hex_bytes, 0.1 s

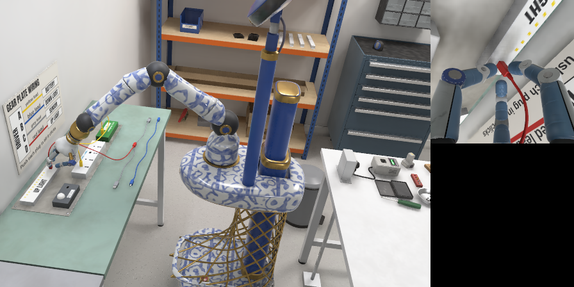R -569 992 1287, -59 81 1, -81 -59 -1, 20, tips 0 -17 145, 17 8 146, -17 8 146. Base. Camera 1895, 5 55 84, 100 -9 0

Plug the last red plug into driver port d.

802806752800800800D5A8007F180A800800800800800800800800800
